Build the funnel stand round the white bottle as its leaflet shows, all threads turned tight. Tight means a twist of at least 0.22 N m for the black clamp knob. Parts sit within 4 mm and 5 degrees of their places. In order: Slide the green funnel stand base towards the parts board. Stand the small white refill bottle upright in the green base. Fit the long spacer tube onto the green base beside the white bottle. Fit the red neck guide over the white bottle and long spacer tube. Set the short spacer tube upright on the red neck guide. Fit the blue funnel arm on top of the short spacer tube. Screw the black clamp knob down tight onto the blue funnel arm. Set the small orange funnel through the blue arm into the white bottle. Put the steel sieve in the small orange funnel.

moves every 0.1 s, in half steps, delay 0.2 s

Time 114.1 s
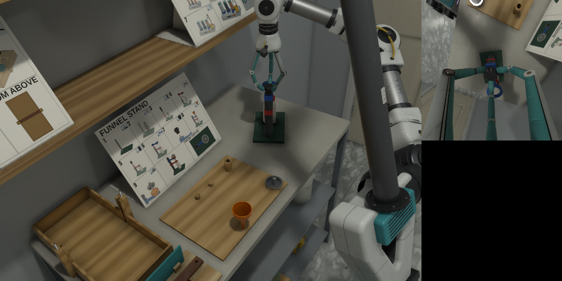C540 R532674525500600500432500573028t500478698i516509699m482509699e613635508

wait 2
R500498496500544500500
R502498496500588500500t500518495i480484492m524485490
R501498498500624500500e504492495
R501498498498640499500t500517495i481485492m522485491
R502498496498646499500
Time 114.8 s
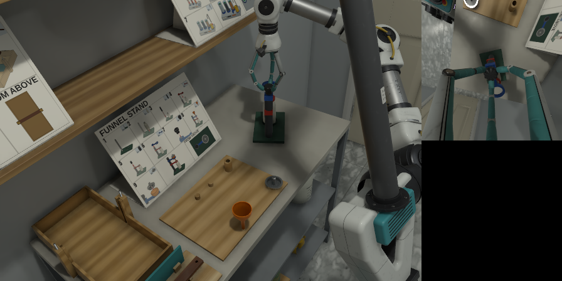C540 R532673526500600500460500592028t500478698i517508699m483510699e613634507

R502498496500646500500i480486492m521485491e506486492
R502498496500646500500i480487492
R503498495500646500500m520485491
R503498495500646500500
R503498495498646499500e506488492
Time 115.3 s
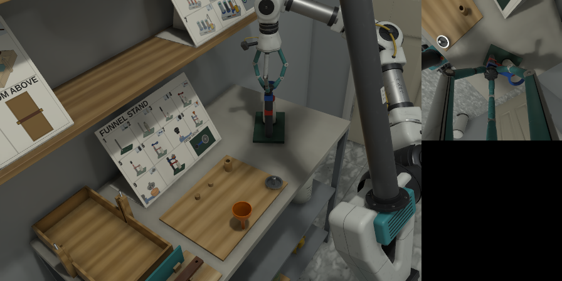C540 R533673526499600499554501584028t500478698i517509699m482510699e615631505

R503498495500646500500
R503498495500646500500
R503498495500646500500e505482489
R501498494498646499500
R501498494498648499500
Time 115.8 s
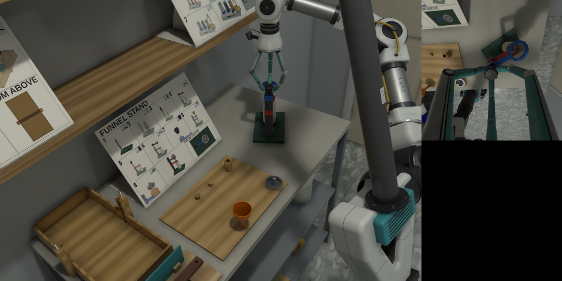C540 R533674525499600500599501511028t500478698i517508699m483509698e616628503

R501498494498648499500e499496497
R499498493498646499500t500517495i480489492m519485492
R499498493501646498500
R499498493501646498500e496506505
R499498493501646498500
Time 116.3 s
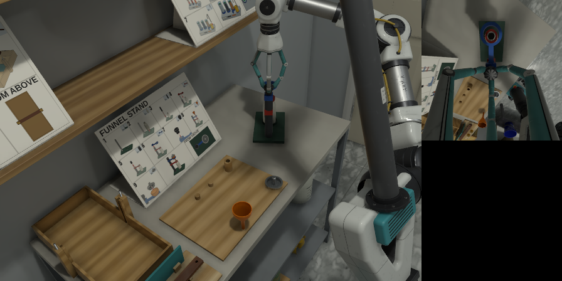C540 R533674525499600499556500417028t500478698i517508699m482509698e617625501

R498498495500646500500
R498498495500646500500e496508505
R498498495500646500500
R497498496498646499500e494512508
R497498496498646499500
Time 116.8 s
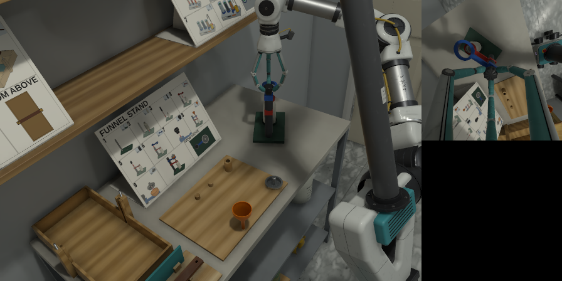C540 R532674525500600500462500407028t500477698i516508699m482508698e616625501

R497498496498646499500
R497498496500648500500i482488493
R499498497500640500500
R499498497500604500500
hold
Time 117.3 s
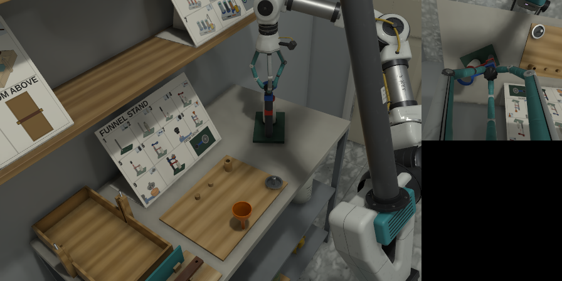C540 R532674525500600500404500471028t500477698i516509699m481508699e616623500

hold
hold
Rt500518495i483487493m521487491
hold
R501498494500498500500t500513496i487490495m516490494
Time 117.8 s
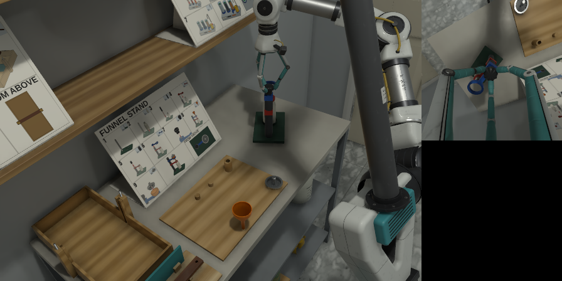C540 R532674525500600500400500506028t500478698i516509699m482509699e615622500

R500498496500484500500t500504499i496497499m505496499
R500498496500466500500t500499500i501500500m499500500
R500498496500440500500t500499500i501500500
R500500496500418500500t500498500i502500500m500501500
R499498497500392500500e496520514
R499498497500372500500
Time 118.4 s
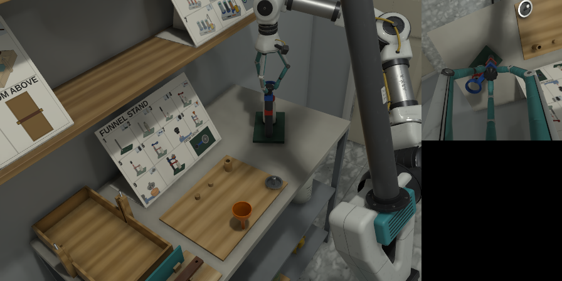C540 R532674525500600500402500481033t500475699i517510699m479509699e615624501

R499496497500358500500
R499498497500352500500
R502498496500350500500e495522515
R502498496500348500500t500501500
R502496496500348500500
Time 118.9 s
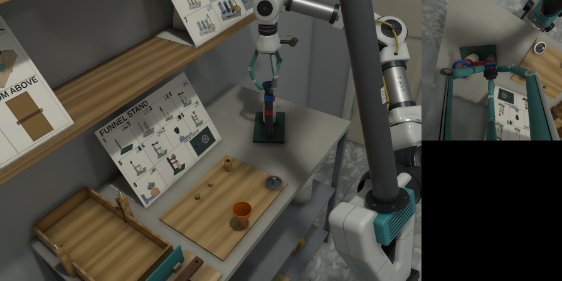C540 R532674525500600499447500415034t500474699i519510699m479510699e615628503

R501496498500348500500
R499498497499348502500i499499499e496522514
R499498497500348500500i499498499
R499498497500348500500t500502500
R499498497500348500500i498497499
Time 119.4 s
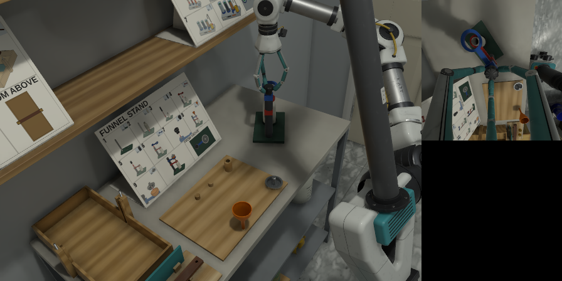C540 R532674525500600499553499415034t500475699i519512699m479510699e614631506

R499498497500350500500i498496499e495520511
R499498497499350502500i497495499
R499496497499348502500
R498498495499348502500i496495499e500508504
R500498496500348500500e500500500
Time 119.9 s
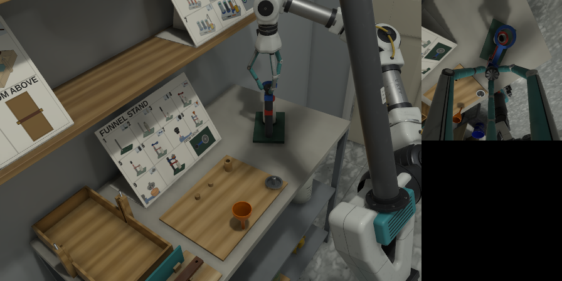C540 R532674525500600500600500491033t500477699i520511699m479510699e613635508

R500496496502348501500i495496499
R500496496502348501500
R500498496500348500500e498506504
R500498496500350500500i495495498e502502501
R500496496500350500500m501500499
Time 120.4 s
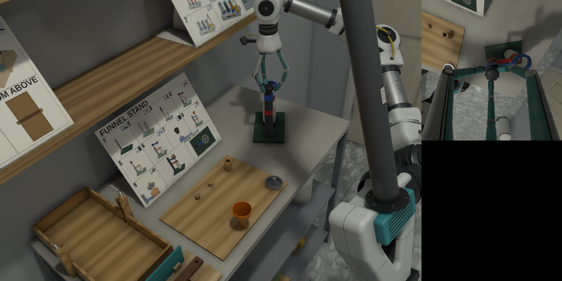C540 R532674525500600500559500580033t500477699i519511699m478510699e613635508

R500496496500348500500e497510505
R500498496500348500500t500501501i499499500m501502500
R502496496500348500500t500503501i501500501m500503501
R502498496500356500500t500504501i501501501e496518509
R501498498500398500500t500505500i501501500m500501500
